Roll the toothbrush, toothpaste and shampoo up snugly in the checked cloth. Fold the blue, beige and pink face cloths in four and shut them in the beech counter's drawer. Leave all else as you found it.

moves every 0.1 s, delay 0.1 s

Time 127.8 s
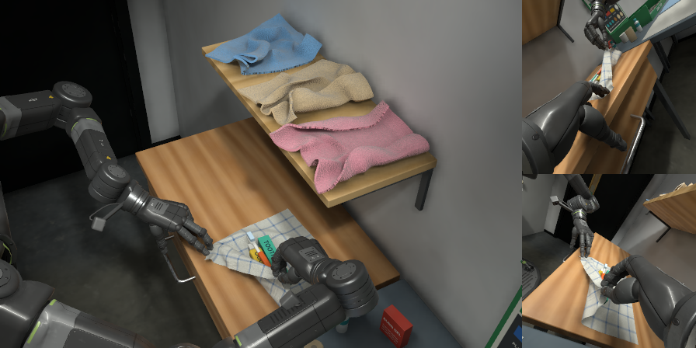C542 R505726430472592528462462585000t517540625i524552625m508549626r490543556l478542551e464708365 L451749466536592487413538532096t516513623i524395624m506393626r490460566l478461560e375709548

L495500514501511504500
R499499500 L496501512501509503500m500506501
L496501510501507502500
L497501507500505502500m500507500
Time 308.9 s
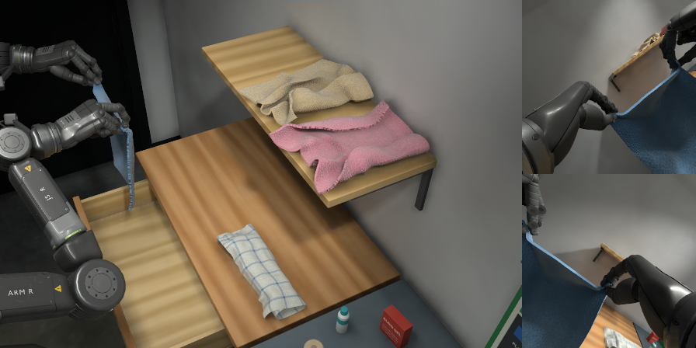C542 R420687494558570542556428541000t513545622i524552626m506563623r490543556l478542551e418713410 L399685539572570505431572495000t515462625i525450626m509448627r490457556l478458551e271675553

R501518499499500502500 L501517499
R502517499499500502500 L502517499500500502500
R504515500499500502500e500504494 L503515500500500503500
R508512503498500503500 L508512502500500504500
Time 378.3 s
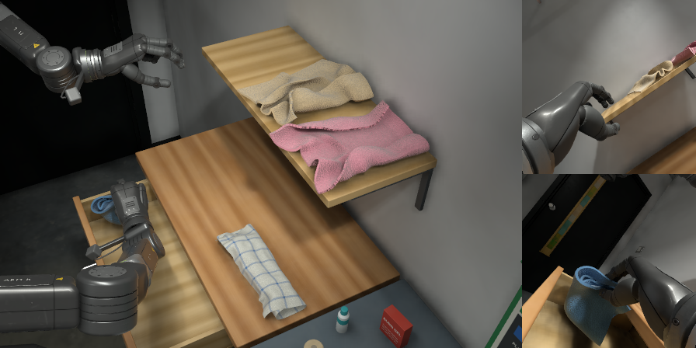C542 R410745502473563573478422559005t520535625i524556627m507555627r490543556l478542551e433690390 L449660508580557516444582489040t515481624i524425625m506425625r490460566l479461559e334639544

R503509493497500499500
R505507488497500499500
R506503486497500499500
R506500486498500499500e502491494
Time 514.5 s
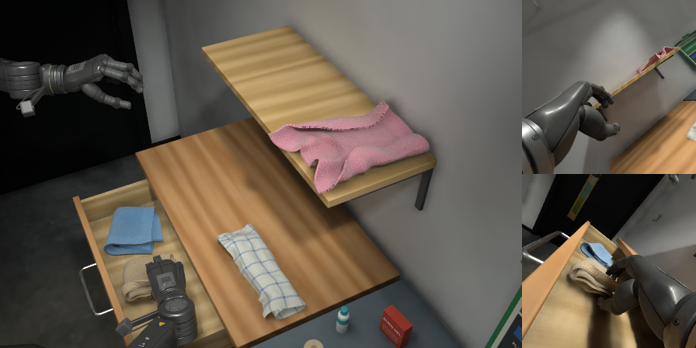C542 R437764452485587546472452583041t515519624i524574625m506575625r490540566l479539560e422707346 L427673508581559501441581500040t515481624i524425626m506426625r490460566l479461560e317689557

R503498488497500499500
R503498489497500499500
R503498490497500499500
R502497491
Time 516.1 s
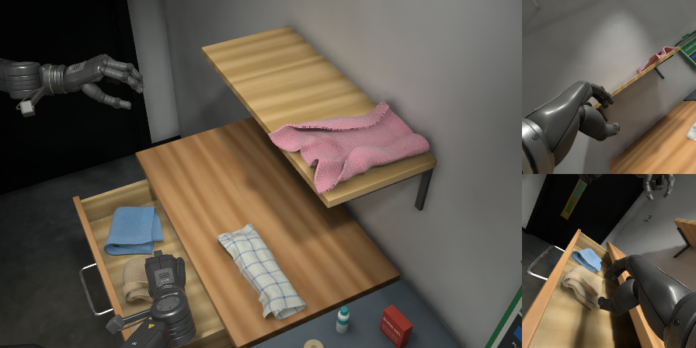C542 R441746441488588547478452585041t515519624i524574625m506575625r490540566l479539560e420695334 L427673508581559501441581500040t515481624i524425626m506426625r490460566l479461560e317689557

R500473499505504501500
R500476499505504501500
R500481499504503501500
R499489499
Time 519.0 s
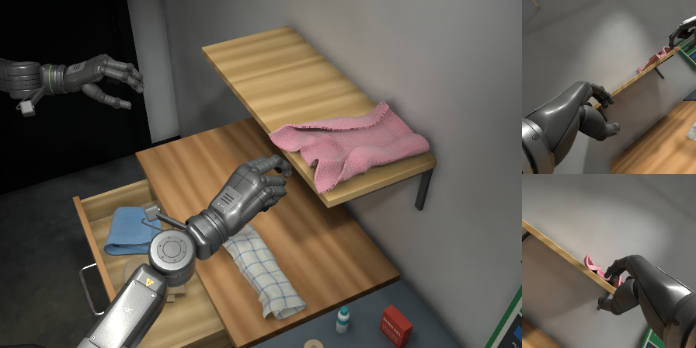C542 R502664427569550553535413536040t515519624i524574625m506575625r490540566l479539560e419679329 L427673508581559501441581500040t515481624i524425626m506426625r490460566l479461560e317689557

R508485482501509504500e500496500
R503492490500505502500
hold
hold
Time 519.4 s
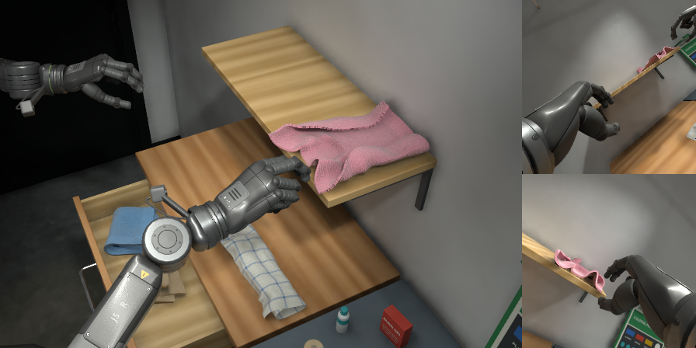C542 R507657418573553543545415527040t515519624i524574625m506575625r490540566l479539560e419677329 L427673508581559501441581500040t515481624i524425626m506426625r490460566l479461560e317689557

hold
hold
L501498498
L503497495500501500500
L507495492
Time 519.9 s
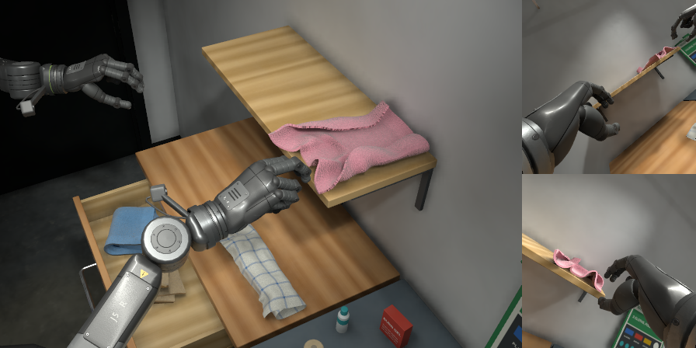C542 R507657418573553543545415527040t515519624i524574625m506575625r490540566l479539560e419677329 L427673507581559501441581500040t515481624i524425626m506426625r490460566l479461560e317689557

L510494489500501500500
L514492484500502500500e523496495
L517491481e527495494
L518490481500502499500
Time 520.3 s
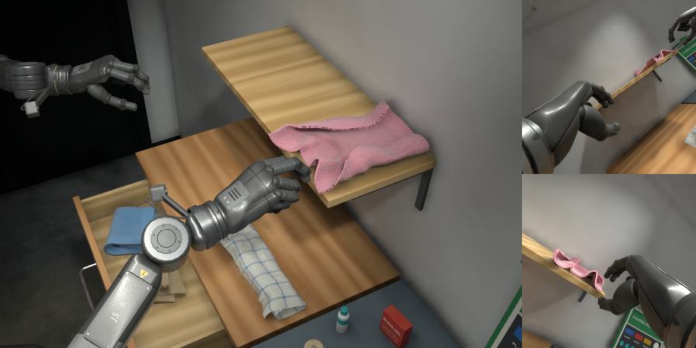C542 R507657418573553543545415527040t515519624i524574625m506575625r490540566l479539560e419677329 L432671502581559499441581501040t515481624i524425626m506426625r490460566l479461560e325689556

L518492481500502499500
L518491481499502499500
L518491481499502500500
R499498501 L518491482500502500500
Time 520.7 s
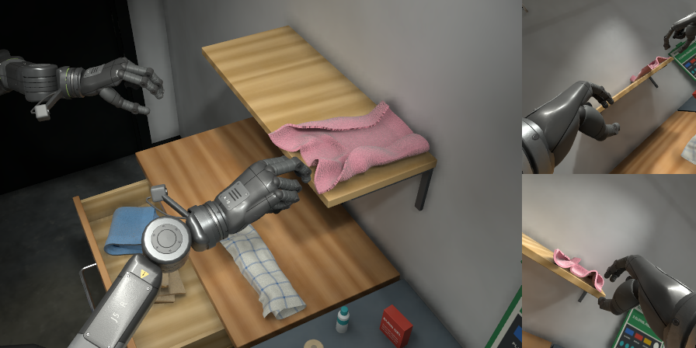C542 R507657418573553543545415527040t515519624i524574625m506575625r490540566l479539560e419677329 L440668494581558497442581502040t515481624i524425626m506426625r490460566l479461560e337688552

L519491482500502499500
L519492482500502499500e523495487
L519492482500502499500e523493486
R499498501 L518492482e522494486
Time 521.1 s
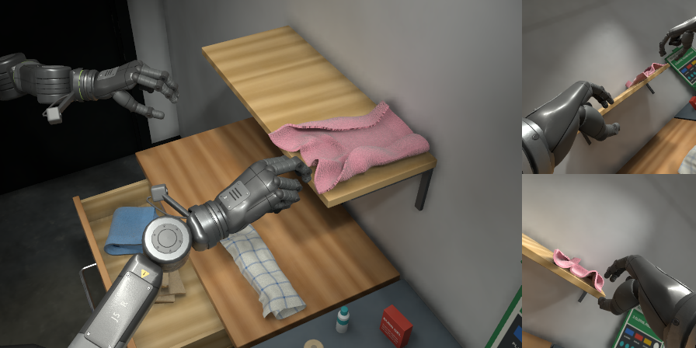C542 R507657418573553543545415527040t515519624i524574625m506575625r490540566l479539560e419677329 L449665486581558494442581504040t515481624i524425626m506426625r490460566l479461560e348686546

R500499501 L518492482500501499500
R501499502 L519493482500502499500
R502499503 L520493482
R504499504 L519493482500502499500
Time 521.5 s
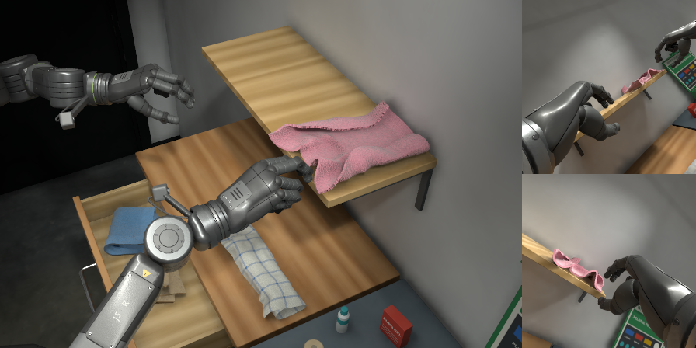C542 R508657419573553543545415527040t515519624i524574625m506575625r490540566l479539560e419677329 L458662478581558492443582506040t515481624i524425626m506426625r490460566l479461560e357684540

R505499504 L519492481
R505499504 L519493481
R505499505500500500500 L520492480499501499500e518492480
R506499505 L520492481499502499500
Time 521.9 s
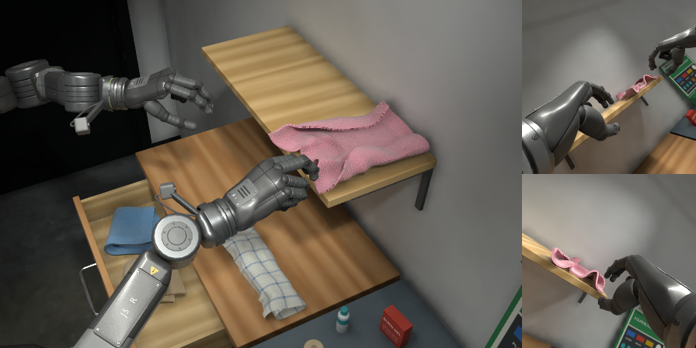C542 R510658420573553543546415527040t515519624i524574625m506575625r490540566l479539560e421677331 L467659469581557491443582507040t515481624i524425626m506426625r490460566l479461560e366682531

R506500505 L520493482500502499500
R506500505 L520494483
R505500504 L520494483500501499500
R504500504 L520495484
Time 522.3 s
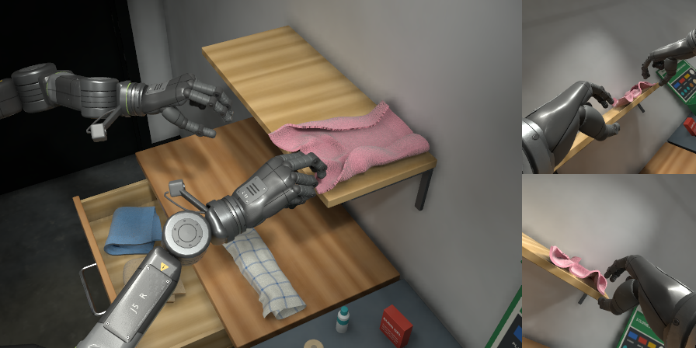C542 R514658422573553543546415527040t515519624i524574625m506575625r490540566l479539560e423677334 L477657461582557489444582508040t515481624i524425626m506426625r490460566l479461560e372679522

R504500504 L520496485
R503500504 L521496487
R502501503 L522497489e511492476
R502502503 L523499492e509487478
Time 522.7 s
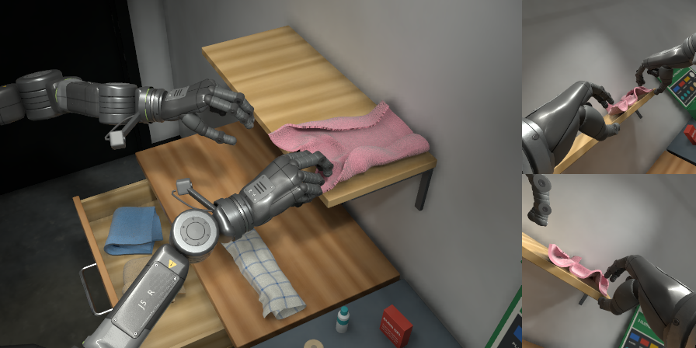C542 R516659423573553543546415527040t515519624i524574625m506575625r490540566l479539560e424677336 L486655454582556488444583508040t515481624i524425626m506426625r490460566l479461560e378676512

R502502503 L524499495e508483478
R502502502 L522499497e506484479
R501501501 L518499499e505485481
R500500501 L512499500e503488485
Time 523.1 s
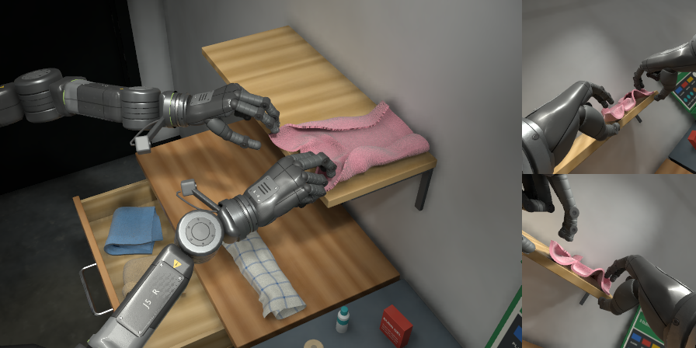C542 R518661424573553543546415527040t515519624i524574625m506575625r490540566l479539560e425678338 L497656451582556488444583508040t515481624i524425626m506426625r490460566l479461560e381670503

R499500502 L507499501e502492489
L502498501
R498499501
hold
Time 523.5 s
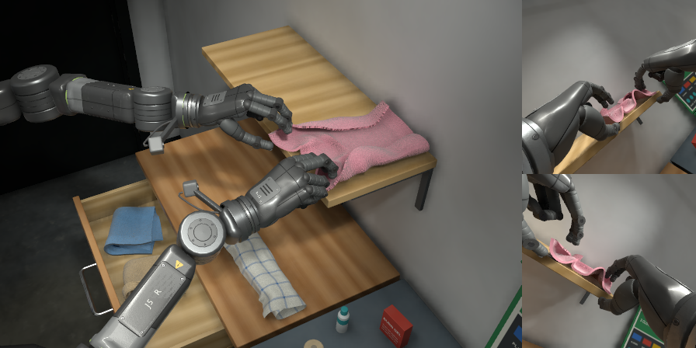C542 R518661425573553543546415527040t515519624i524574625m506575625r490540566l479539560e425678338 L501656451582556488444583508040t515481624i524425626m506426625r490460566l479461560e382666499

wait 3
R498498501 L497499501
R498497501
hold
hold
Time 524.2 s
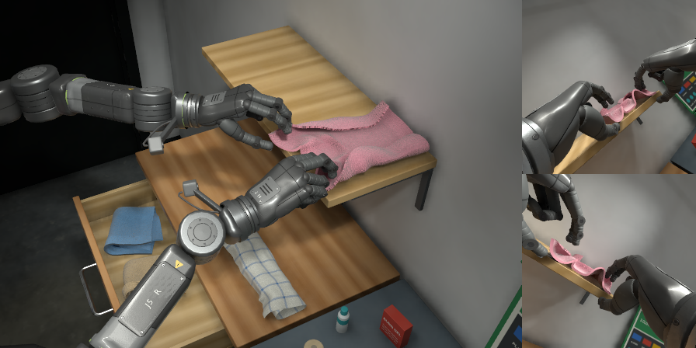C542 R518661425573553543546415527040t515519624i524574625m506575625r490540566l479539560e425678338 L501656451582556488444583508040t515481624i524425626m506426625r490460566l479461560e382666500

R498499500
Lt500496500i500504500m500503500
R498500500 Lt500494500i500506500m500505500
L499499501i500506500m500505500e500496498
R499501501 L500500501500501500500t500495500i500506500m500505500e501494497
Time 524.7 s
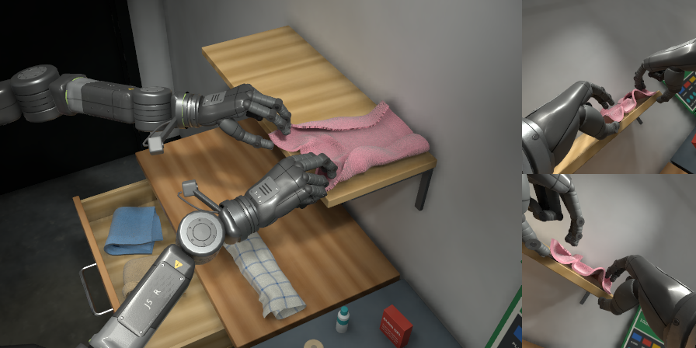C542 R518661425573553543546415527040t515519624i524574625m506575625r490540566l479539560e425678338 L501656451582556488444583508032t515477624i524430626m506429625r490460566l479461560e382666500

R499502500 L500500501t500496500i500506500m500505500e500495497
R499503500 L500499500t500496500i500506500m500505500e501496495
R498502500 L500500500t500496500i500506500m500505500e501496495
R498503500 L500500500t500496500i500506500m500505500e501496495
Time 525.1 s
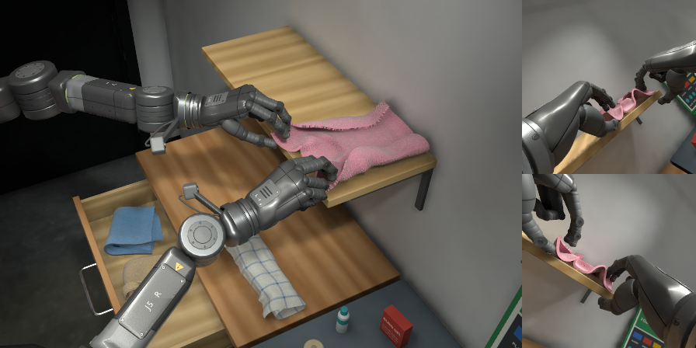C542 R518663425573553543546415527040t515519624i524574625m506575625r490540566l479539560e425679338 L502656451582556487444583509021t515472624i524437626m506435625r490460566l479461560e382664499

R499503500 L501500500t500496500i500506500m500505500e501497494
R499503500 Lt500496500i500507500m500505500e502498494
R499502500 L500500500t500496500i500507500m500505500
R499501500 L500499501t500495500i500507499m500505500
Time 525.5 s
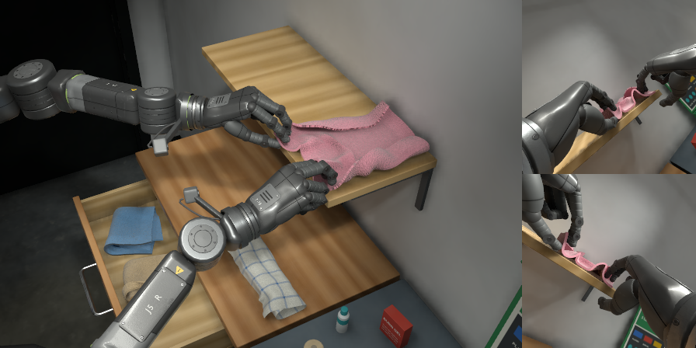C542 R518665424573553543546415527040t515519624i524574625m506575625r490540566l479539560e425681338 L503657451582556487444583509009t515467624i524444626m506441626r490460566l479461560e382663498

L500500501t500495500i500507499m500506500
R498500501 Lt500495500i500506499m500506500
Lt499494500m500506500
Lt500496499m500507499
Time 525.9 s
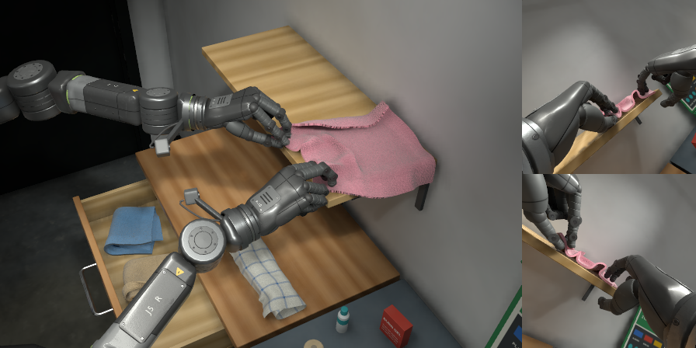C542 R518666424573553543546415527040t515519624i524574625m506575625r490540566l479539560e425681338 L504657451582556487444583509002t515465625i525449626m506447626r490460566l479461560e382663497

Lt500490497i498505498m500505497
Lt502481494i496508497m499508495r500500498l500500498
Lt503473490i495511495m498511493r500500497l501500497
Lt504472489i496512495
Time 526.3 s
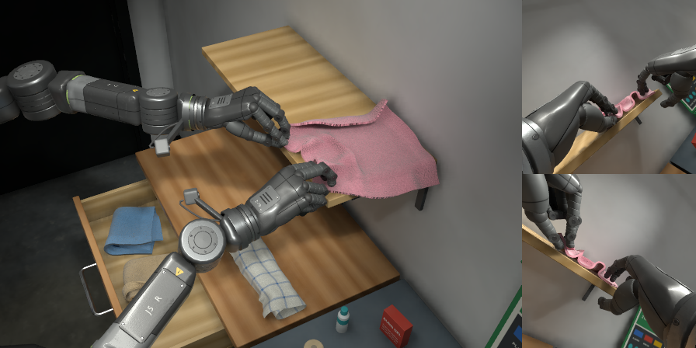C542 R518666424573553543546415527040t515519624i524574625m506575625r490540566l479539560e425681338 L504657451582556487444583509000t514465625i524451625m507450626r490460565l478461559e382663497

Lm499511494r500500497l501499497
Lt505474490r500500497
Li496506497l500500498
Li496506497r500500497l500500498
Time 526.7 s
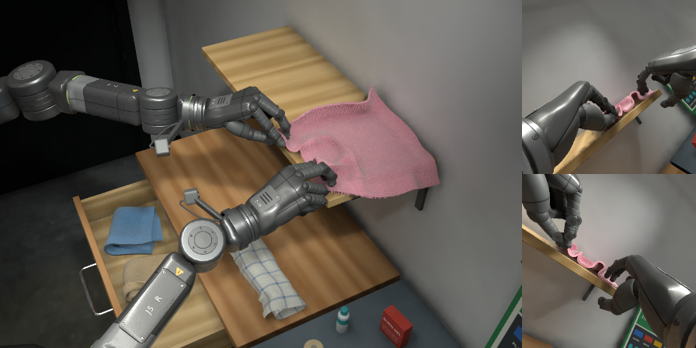C542 R518666424573553543546415527040t515519624i524574625m506575625r490540566l479539560e425681338 L504657451582556487444583509000t515460624i524457623m507449626r490460561l479460555e382663497

Ll500500498
Lr500499497l500499498
Ll500499498
hold
Lr499499498l500499499
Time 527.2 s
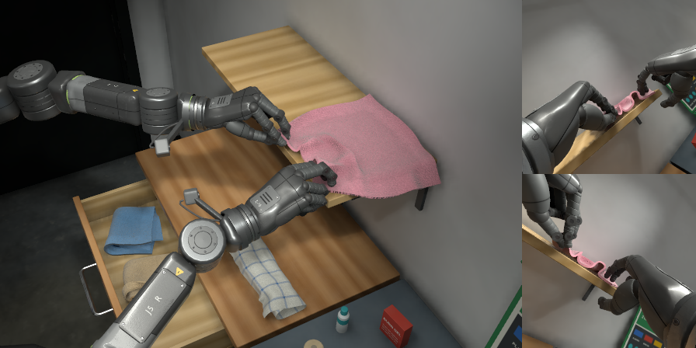C542 R518666424573553543546415527040t515519624i524574625m506575625r490540566l479539560e425681338 L504657451582556487444583509000t515459624i523455624m508449626r490459558l478459552e382663497

R499499500 L497498500500500499500l500499499
Lr499499499
R499500500 L497499501r500498499
L497498502500499500500
R498500500 L496498503500498500500
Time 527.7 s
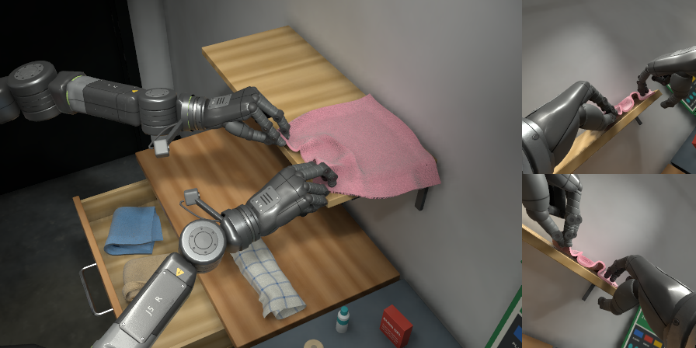C542 R518666424573553543546415527040t515519624i524574625m506575625r490540566l479539560e425681338 L503657451582556487445583509000t515459624i523455624m508449626r490458556l478458551e382663498

R498500500 L495498503
L494499503500498500500
L494499504
R498499500m500499500 L493499504500498500500
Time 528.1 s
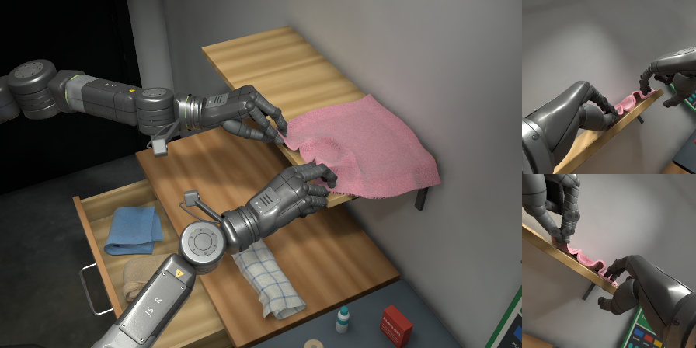C542 R518666424573553543546415527041t515519624i524575625m506575625r490540566l479539560e424682338 L502657452582556490445583507000t515459624i523455624m508449626r490457556l478458551e382664499

R497499500i500498500 L492499506500497499500
R496499499 L491499507500497499500
R496499499 L490500508500497500500
R496499499m500498500 L490499509500497500500
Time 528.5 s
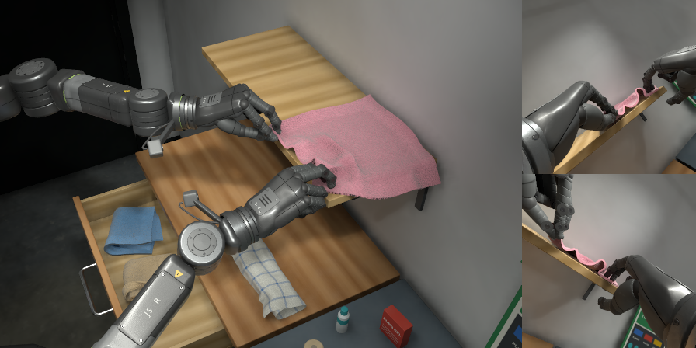C542 R518666424573553543546415527041t515519624i524576626m506575625r490540566l479539560e424682337 L500657455583555493445583505000t515459624i523456624m508449626r490457556l478458551e381665503

R496499500 L491499508500497500500e497498507
R496499500i499497500 L492499508500497500500e497497506
R496499500 L492499507500497500500
Rm500498499 L492500507500497500500
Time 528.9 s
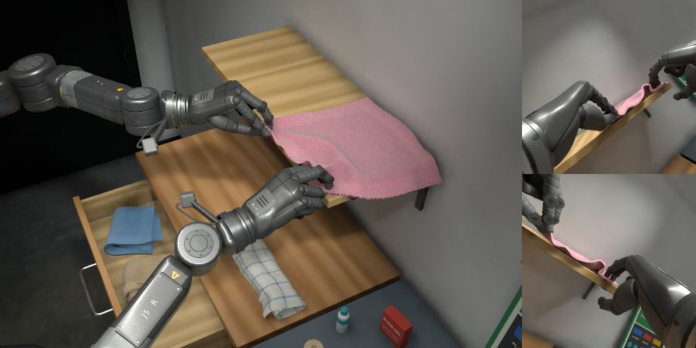C542 R517666423573553543546415527041t515519624i524575626m506575626r490540566l479539560e424682336 L496657458583555496445583503000t515459624i523456624m508449626r490457556l478458551e379664507

R497500499i500497499 L493499508500497500500
R496499499 L493499508500497500500
R496499499 L493499508500497500500
L493499508500497500500
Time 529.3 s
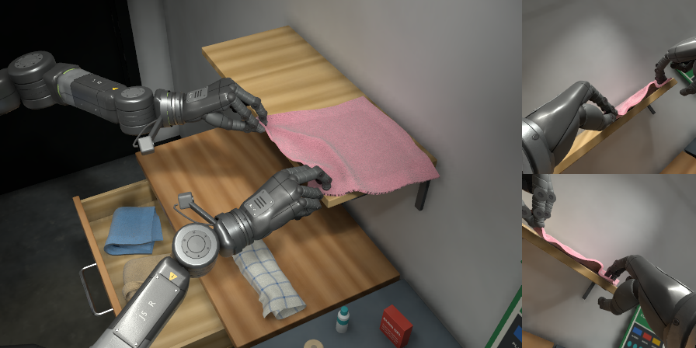C542 R516666423573553543546415527041t515519624i524575625m506575625r490540566l479539560e423682335 L494658461583555500445583500000t515459624i523456624m508449626r490457556l478458551e378665510

R497500499i500497500 L493499508500497500500
L494499506
R497499500 L496498504500499500500
R498499500m499498500
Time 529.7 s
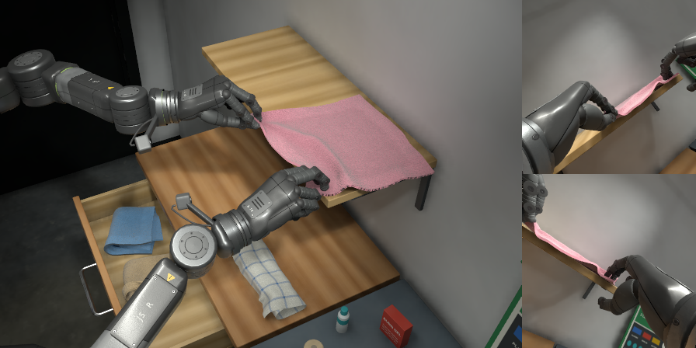C542 R515666423573553543545415527041t515519624i524575625m507575625r490540566l479539560e423682335 L492658464583555503445583498000t515459624i523456624m508449626r490457556l478458551e377665513

L498499501
hold
Rm500498500
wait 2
R499499500t500502500i500495500m500496500 L498498500500499500500t503479491
R499498500t500505500i500494500m500494500 L498499500500498500500t502487495i499500500m498505496r500501502l500501501
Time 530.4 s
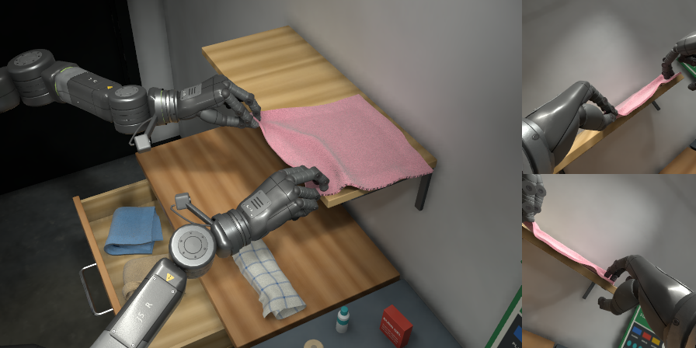C542 R515666423573553543545415527040t515519624i524574625m506574626r490540566l479539560e423682335 L491658465583555503445583498000t515459624i523456624m508449626r490457556l478458551e377665513

R499497500 L498499500500497500500t501503499i502489502m499492499r500503504l500501503
R499497501t500504500i500493499m500494499 L498499501499497500500t500514500i501478502m499484499r500503510l501503506
R499497501t500504500i500493499m500493499 L498499500500497500500t500517500i501482500m500484499l501502507
R500496501i500494500m500494499 L498500500500496500500t499515500i500480498m499487499
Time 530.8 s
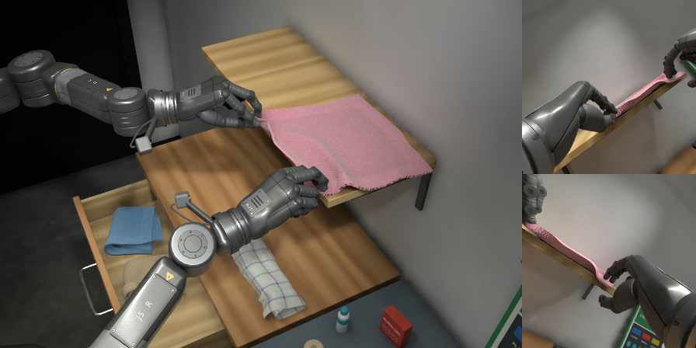C542 R515665423573553543545415527031t515524624i524570626m506570626r490540566l479539560e423681335 L491658465583556506445583496003t516462623i524447626m507441625r490460560l478460554e377665512

R500496501t500504500m500494499 L498499500500496500500t500506500i499489498m500494500
R499496500t500504500i499495500m500494500 L499499500500497500500i499495500m500499500l500500501
R499495500500501500500t500504500i499494500m500495500 L499499500500497500500t500499501i500501501m500502501
R499495501t500504500i500494500m500494500 L498500501500496500500i500502501e502497495
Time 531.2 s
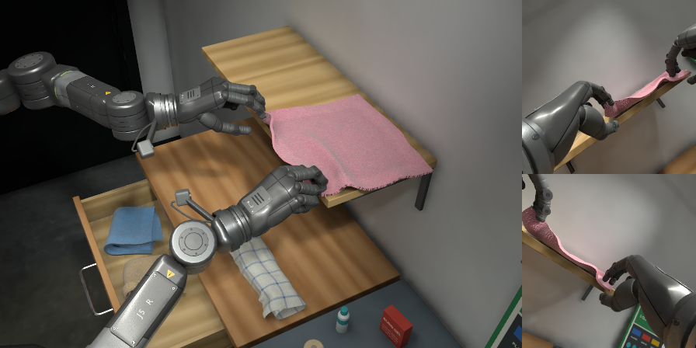C542 R515664423573553543546415527022t515528624i524564626m506565626r490540566l479539560e423681335 L491658465582556510445583493032t515476624i524430624m506429625r490460566l479461559e378665510

R499495501t500504500i500494500m500493499 L498500500500496500500m500503500
R499495501t500504500i500493499m500494499 L498500500500497500500
R499495501t500504500i500493499m500493499 L498499500500497500500
R499495501t500504500i500494500m500494500 L498499501500496500500i500500501
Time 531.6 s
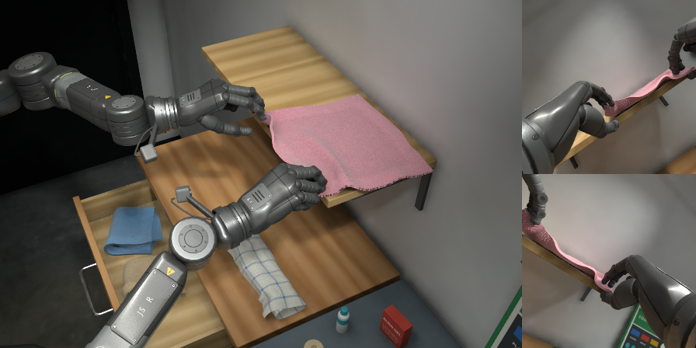C542 R515663423573553543546415526011t515533624i524557626m506559626r490540566l479539560e423680336 L491659465582556515445583490028t515475625i524432625m506432625r490460566l478461559e379665508

Rt500504500i500495500m500495500 Le502497494
R498497501t499505500i500495500m500494500 L498499500500498500500
Rt499506499i500494498m500493499 L498499500
R498498501t499507499m500493499 Li500501499m500499500e501497497
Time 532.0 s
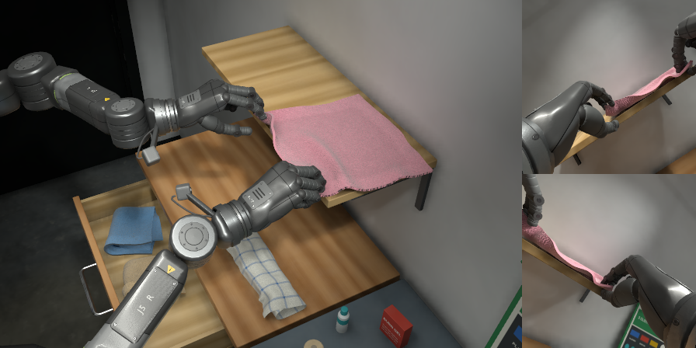C542 R515662423573553543546415526003t516535625i524552626m506553626r490540566l479539560e424680336 L491659465581556518445583488028t515475625i524432626m506432625r490460566l478461559e379664507

Rt500508498i498496499m499496498
R499499501t501517495i497493498m499493496r500501498l500501498 Li500500499
Rt502525491i496489496m498489493r500500497l501500497
Rt503526490i496488495m499488493r500500497l501500497
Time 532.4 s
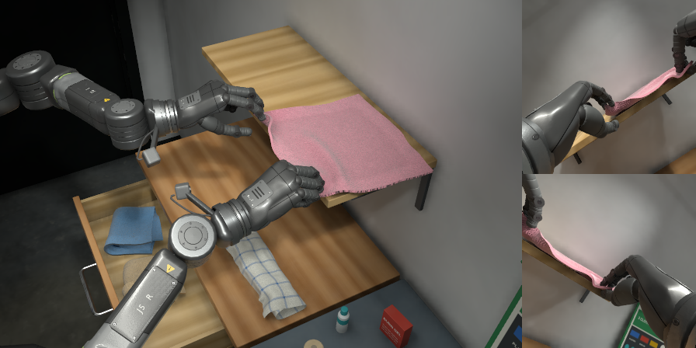C542 R515661423573553543546415526000t515535625i524550626m506551626r490540566l479539560e424680336 L491659465581556518445583488028t515475625i524432625m506432625r490460566l478461559e379663506

Rt503526489r500500497l501501497
Rm499488493r500500497l501500497
Rt502526490m497488494r500500497l500500498
Rr500500497l500500498
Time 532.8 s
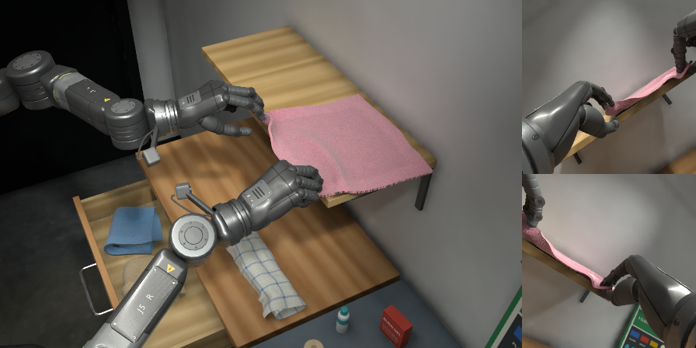C542 R515661423573553543546415526000t515536625i524549625m508550626r490540562l479540556e424680336 L491659465581556518445583488028t515475625i524432625m506432625r490460566l478461559e379663506

Rr500501497l500500498
Rl500501498
Rr500501498l500501498 Li500499501
Rr500501498 Lt500502500i500497501m500497500
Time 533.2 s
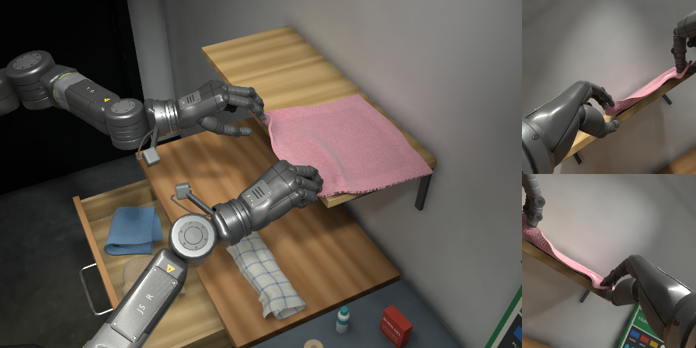C542 R515661423573553543546415526000t515536625i524549625m508550626r490541558l479540552e424680336 L491659465581556518445583488028t515475625i524432625m506431625r490460566l478461559e379663506

Rl500501499 Lt500508500i500491500m500492500
Rr500501499l500501499 L498498501t500513500i500487500m500487500
Rr499501499l500501499 L497497501t500513500i500487500m500487500
L496495501i500492500
Rr500501499 L496495500
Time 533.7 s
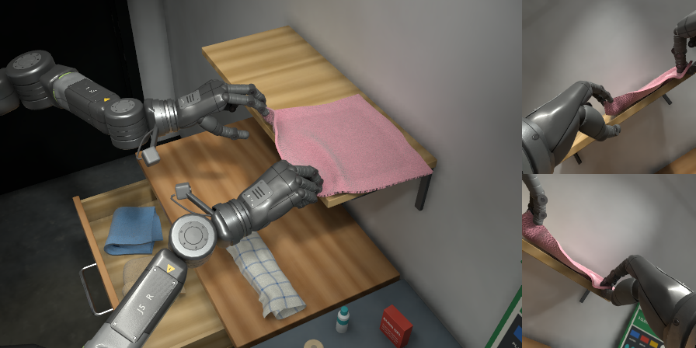C542 R515661423573553543546415526000t515536625i524549625m508550626r490542556l478541551e424680336 L491659465581556518445583488052t515486625i524419626m506419625r490460566l478461559e379663507

L497496500
L497496501
L496496501
L496496501
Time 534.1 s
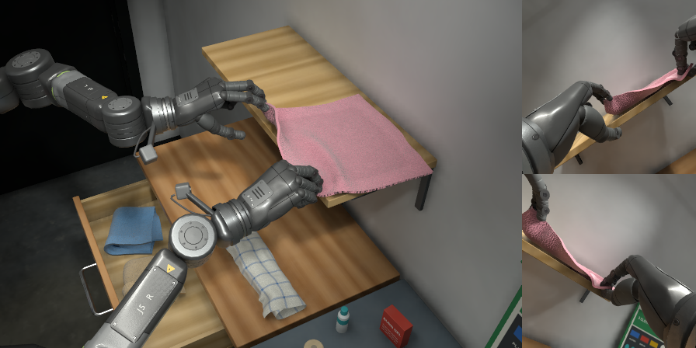C542 R515661423573553543546415526000t515536625i524549625m508550626r490543556l478542551e424680336 L490657465581556518445583488059t515490625i524416626m506416625r490460566l478461559e379662507

L497496500
L497495500
L496496500
L496496501
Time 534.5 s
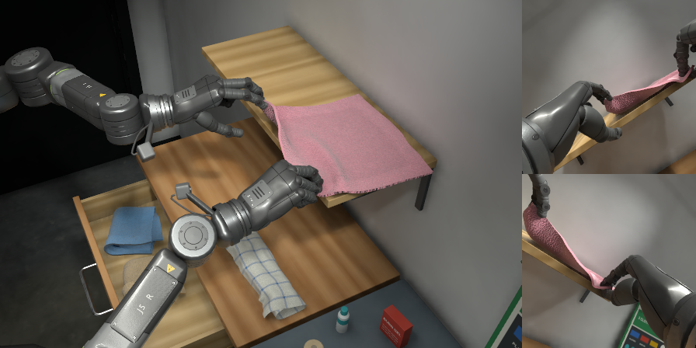C542 R515661423573553543546415526000t515536625i524549625m508550626r490543556l478542551e424680336 L489656465581556518445583488060t515490625i524416626m506416625r490460566l478461559e379661507

hold
hold
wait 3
L498500501
L496501501
